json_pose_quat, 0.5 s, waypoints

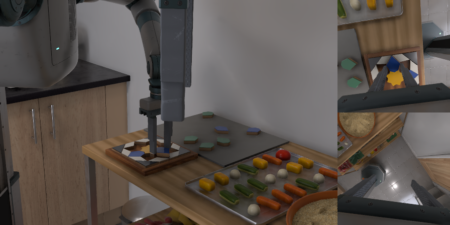R 404 -446 1332, 0 0 -100, 0 -100 0, 128. L 289 390 910, 0 0 -100, -71 -71 0, 46. Base. Camera 445 -994 1487, -9 94 -32, 100 10 1
{"right": {"position": [0.404, -0.446, 1.332], "rotation": [0.001, -1.000, 0.000, 0.001], "gripper": 0.128}, "left": {"position": [0.289, 0.390, 0.910], "rotation": [0.002, 0.924, -0.382, 0.000], "gripper": 0.046}, "base": [0.000, 0.000, 0.000]}

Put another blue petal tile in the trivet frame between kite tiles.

{"left": {"position": [0.287, 0.391, 0.892], "rotation": [-0.002, 0.924, -0.381, 0.000], "gripper": 0.044}}
